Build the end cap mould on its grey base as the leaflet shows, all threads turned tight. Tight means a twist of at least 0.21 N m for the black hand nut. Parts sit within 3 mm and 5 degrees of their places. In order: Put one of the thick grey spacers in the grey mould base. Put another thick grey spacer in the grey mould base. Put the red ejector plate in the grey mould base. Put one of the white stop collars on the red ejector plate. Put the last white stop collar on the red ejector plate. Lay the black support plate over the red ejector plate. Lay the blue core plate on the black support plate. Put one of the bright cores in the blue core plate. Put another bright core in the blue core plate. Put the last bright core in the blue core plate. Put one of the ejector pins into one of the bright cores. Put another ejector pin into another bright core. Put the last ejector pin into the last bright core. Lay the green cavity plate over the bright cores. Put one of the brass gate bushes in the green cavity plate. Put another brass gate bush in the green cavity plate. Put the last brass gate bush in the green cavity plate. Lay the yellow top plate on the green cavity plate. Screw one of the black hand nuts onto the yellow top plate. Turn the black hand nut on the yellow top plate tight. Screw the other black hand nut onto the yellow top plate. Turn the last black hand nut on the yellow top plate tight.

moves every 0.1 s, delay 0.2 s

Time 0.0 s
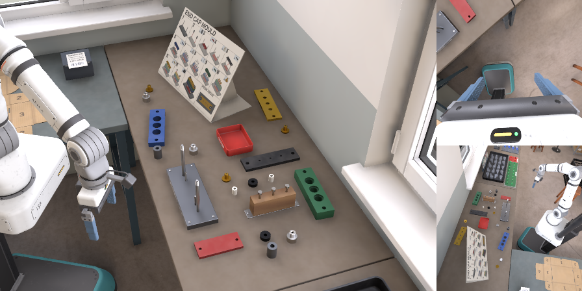C540 R426749472500600499481499402110e362644522

hold
B500500503
B500500512
B500500525
R500500501 B500500541
B500500556
R501500501 B500501570
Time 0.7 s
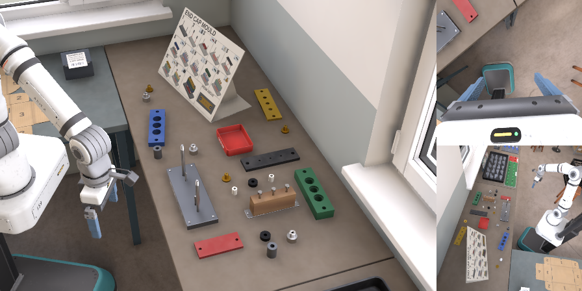C540 R427749475500600499484499401110e362644522

B500501582
B500502594
R500500501 B501503603
B502504610
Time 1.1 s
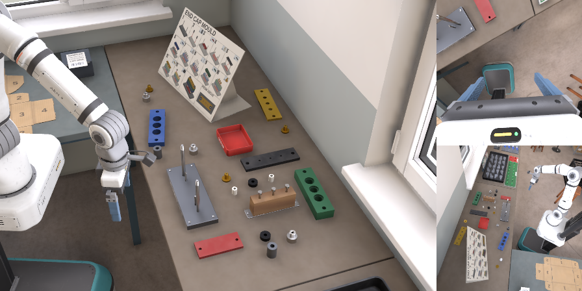C540 R436749489500600499498499400110e365644527

R501500501500499500500 B501504612
R500500500 B500504613
B501507609
B501508602
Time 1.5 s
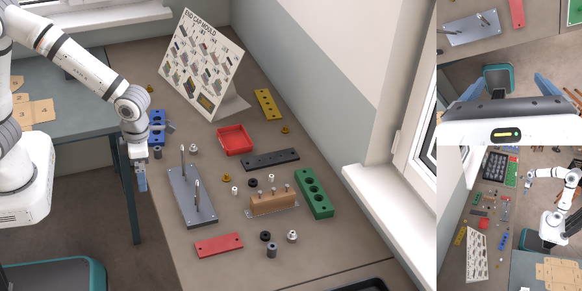C540 R445749515500600499522499402110e367644535

B498506594
B498509584
B499512570
R501501502 B498511562
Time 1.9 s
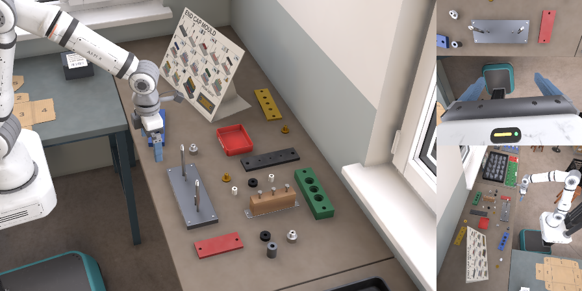C540 R449749542501600500543500410110e369644544

B499512549
R500500500500501500500 B500514533
B501513520
R500499497 B506514509
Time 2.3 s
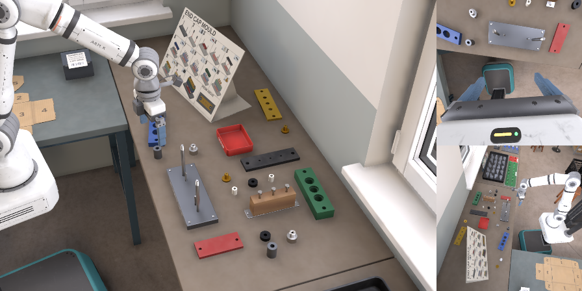C540 R448749557501600500553499415110e368644550

R501500498 B515514498
B525513484
B533512467
B539510455
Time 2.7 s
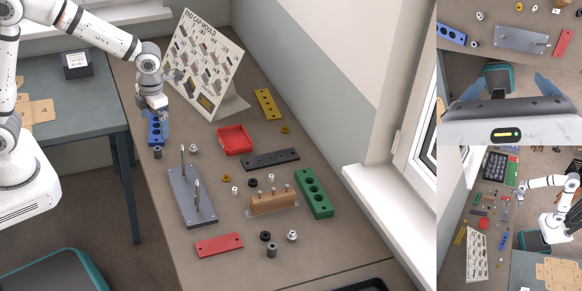C540 R450749563501600500556499417110e369644553

R500500500 B544509444
B549507435
B552505430
B554503426
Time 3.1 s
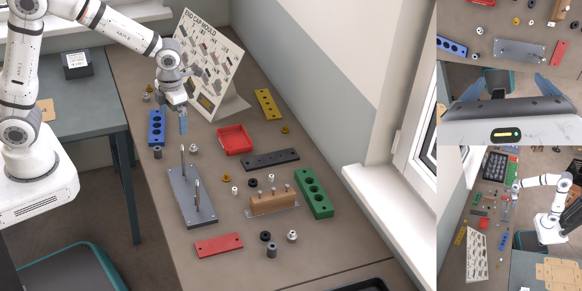C540 R464749568501600500554499416110e382644560

R500500499 B554502425
B552500428
B548499432
B542497439
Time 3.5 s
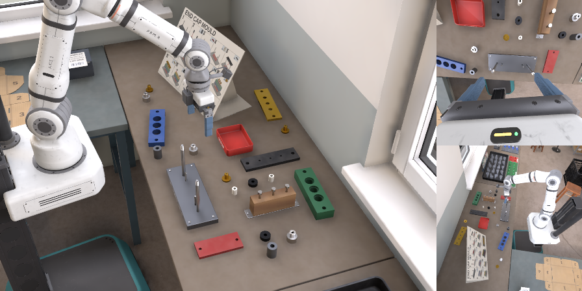C540 R484749566501600500545499411110e401644567

R500500500 B535496449
B528495460
B521494472
B512493484
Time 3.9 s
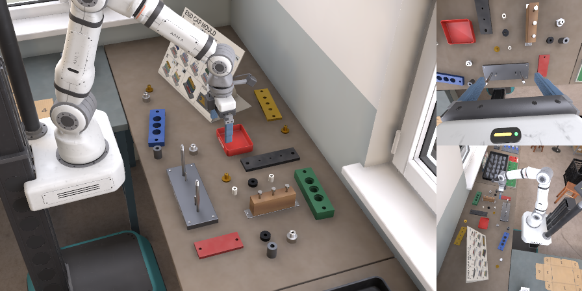C540 R499749560500600499534499406110e417644570

R499499501
hold
hold
hold
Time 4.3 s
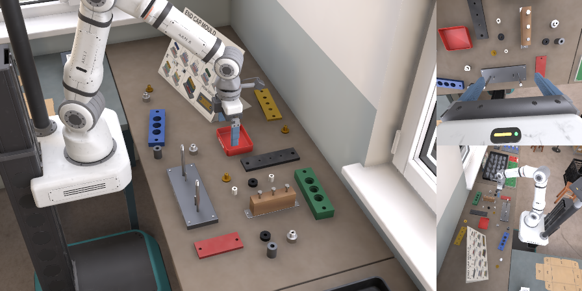C540 R502749557500600499531499405110e423644571

hold
hold
hold
hold
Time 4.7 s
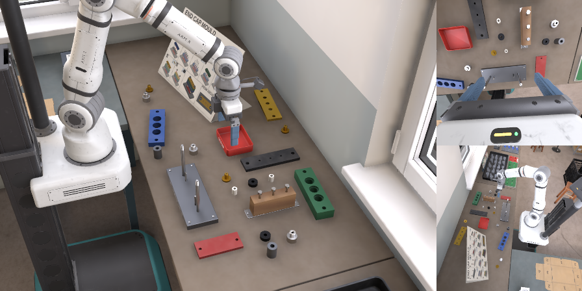C540 R502749557501600499531499405110e423644571

R500501500 B500500500
R500506500e500506500
R500513500e500513500
R500519500e500519500
R500524500e502521500
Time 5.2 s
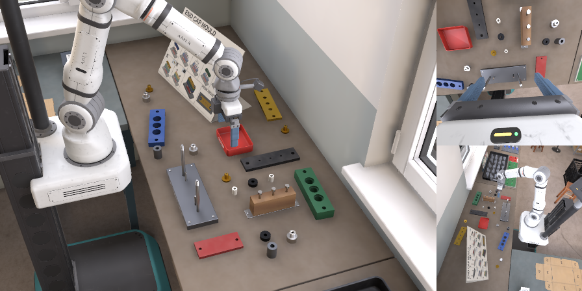C540 R502751557501600499531499405110e423645571

R500525500e502522500
R500523500e501522500
R500521500e499521500
R500520500e499521500
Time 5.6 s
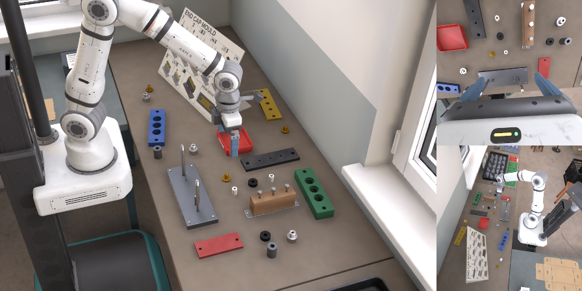C540 R502761557500600499531499405110e424653571

R500521500e500521500
R500520500e500521500
R500520500e500521500
R500520500e499521500
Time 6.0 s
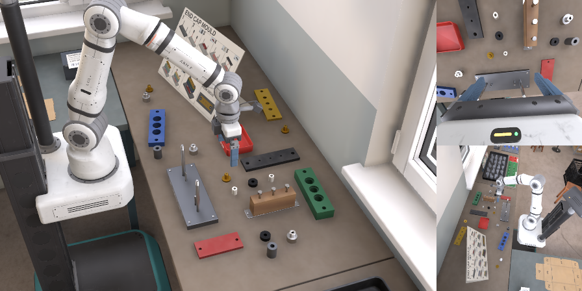C540 R502770557500600499531499405110e424663571

R499521500e500521500
R499519500e499520500
R500513500e497519501
hold
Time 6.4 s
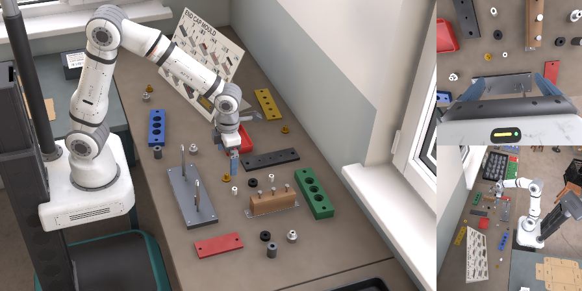C540 R502779557500600499531499405110e424671571

hold
hold
hold
hold
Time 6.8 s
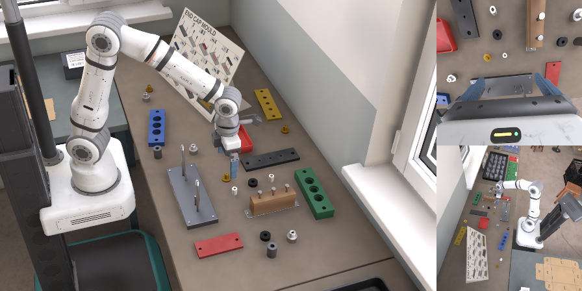C540 R502781557501600499531499405110e423676571

R494503510500500501460
R488506521499500503460
R480509533498500506460
R474512540498500508460
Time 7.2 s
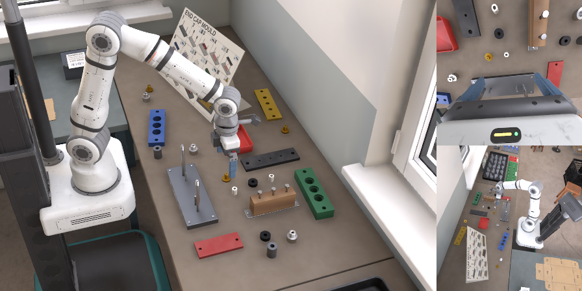C540 R501782560499600499531500405110e422676571

R469513543497500509460
R466513543497500509465
R463513540497499510500
R460514538498499511500
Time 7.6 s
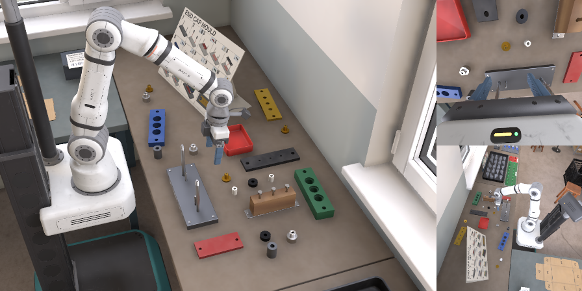C540 R489787577488599495531499405074e421675576

R457514535498500511500
R455513532497500511500
R452513530497500511500
R451513528498500510500
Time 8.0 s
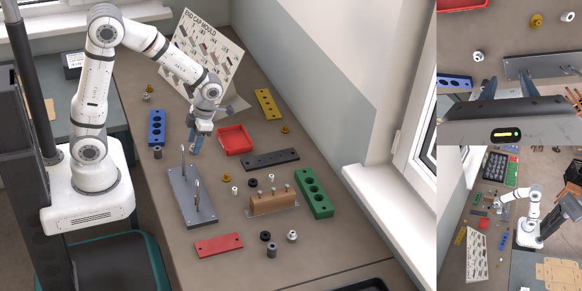C540 R472793592474596491531499405053e420675581

R450512524498500510500
R452511520498500509500
R460510515498500507500
R470507510499501505500
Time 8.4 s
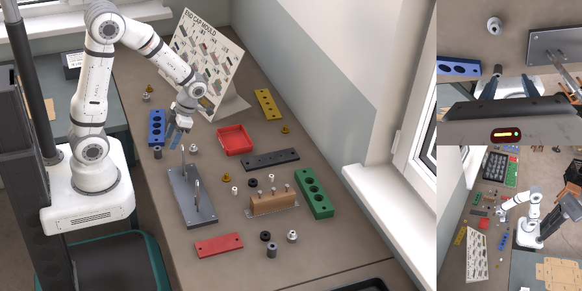C540 R451798603461591486532499405053e418675586

R483503505
R494501502
hold
hold
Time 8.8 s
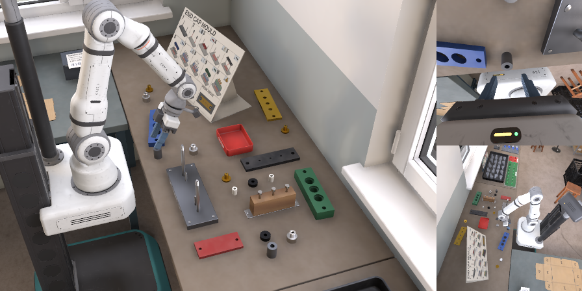C540 R441800607456588485531500405053e417675588

hold
hold
R501507501
R501515502
R501522502
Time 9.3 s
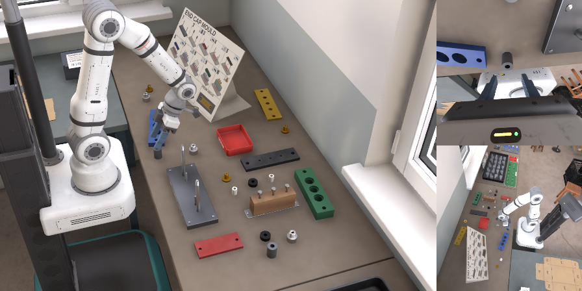C540 R441801607455588485531500405053e417675588

R500524501
R500521500
R500515500
R500508500
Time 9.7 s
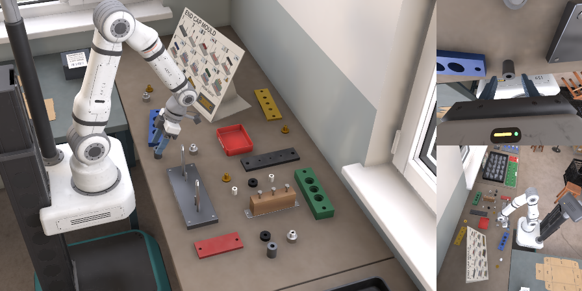C540 R441809608455588485531500405053e425678593

hold
hold
hold
R500499500500500500460
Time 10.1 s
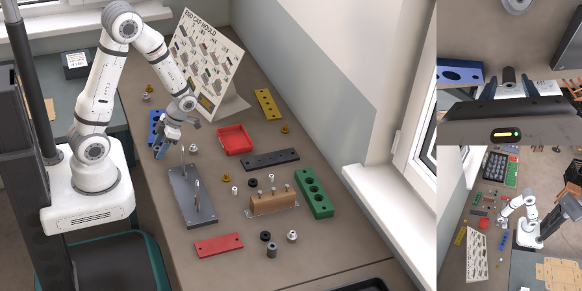C540 R441813608455588485531500405053e428680595

R500500500500500500460
R500500500500500500460
hold
R500499500500500500460
R500500500500500500466
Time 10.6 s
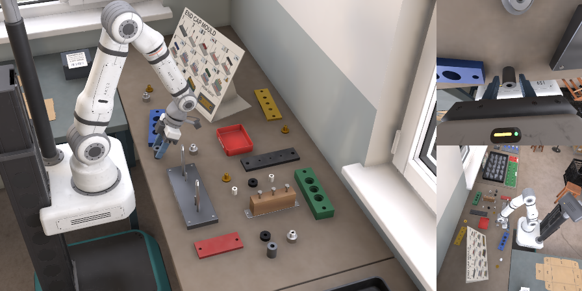C540 R441813608455588485531500405039e428680595

R500500500
hold
R500495500500498500500
R500485499500496500500
R502474496500492500500
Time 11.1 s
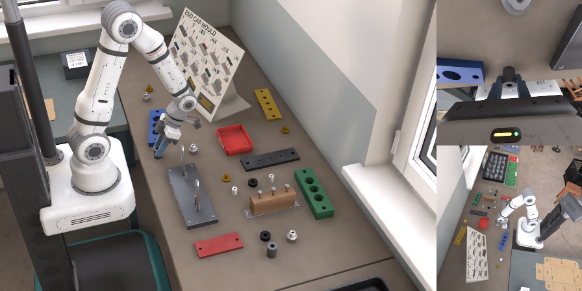C540 R441813608455588485531500405029e428680595

R506467492500487500500
R509465488500483500500
R512468485500482500500
R513471483500482500500
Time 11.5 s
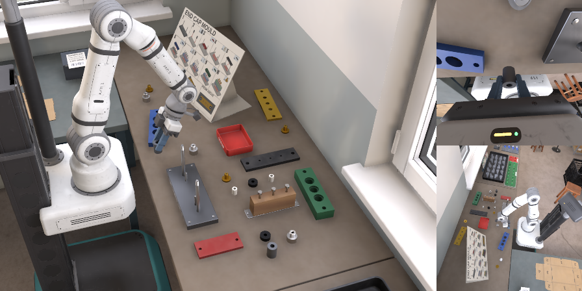C540 R442803606458588480542500409029e420677591

R515474483500482500500
R515476482500481500500
R515477481500481500500
R516477481499482500500
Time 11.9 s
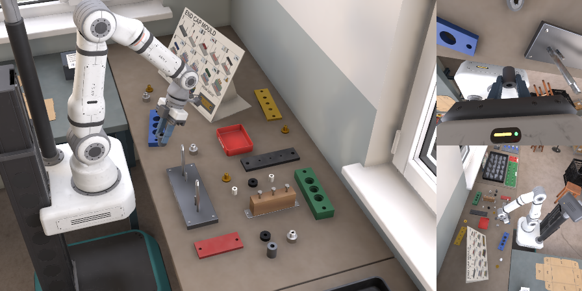C540 R448791599464589470565500424029e411674585

R516478481499482500500
R517478481500482500500
R517476480500482500500
R517476479500482500500
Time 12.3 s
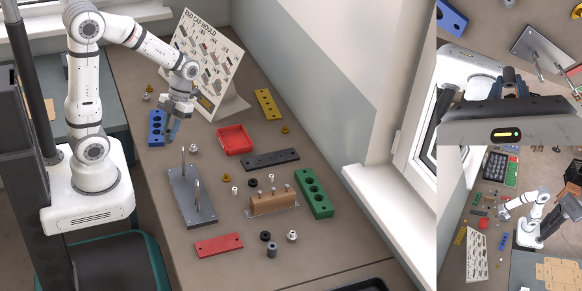C540 R455781591474588461583500444029e405673581

R519476478500482500500
R518484480500484500500
R515496484499488500500
R510503490499492499500
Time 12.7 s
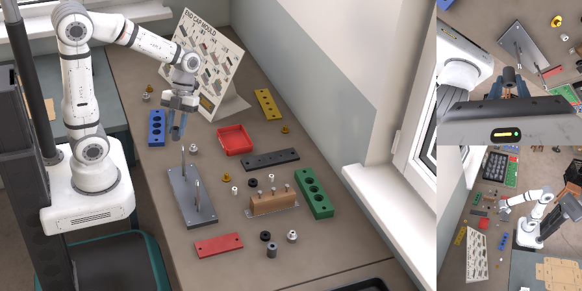C540 R462771582485589456595501468029e398672577

hold
R500500499
hold
hold
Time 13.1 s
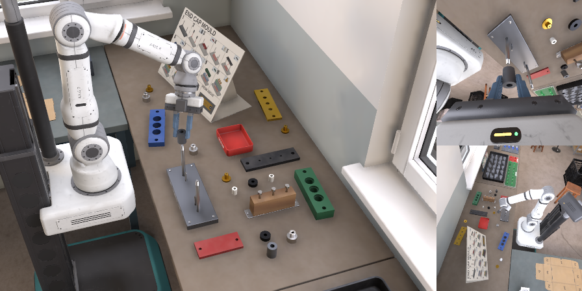C540 R467771578491588454598500480029e397672577

R500505501
R500510502499500501500
R500512502
R500511501
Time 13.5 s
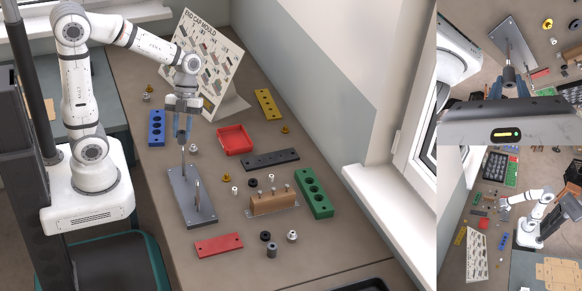C540 R466772578491588454598500480029e398672577

R499511500
R500514500
R500520500
R500524500
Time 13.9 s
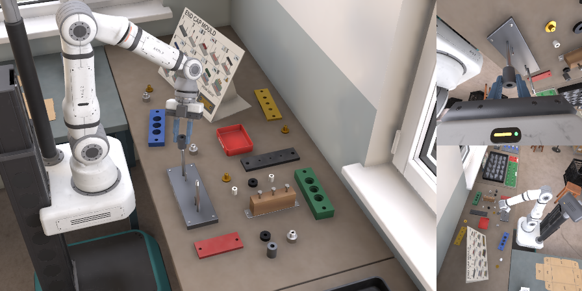C540 R466777578490588453598500480029e401672578

R500529500
R500532500
R500534500
R500534500
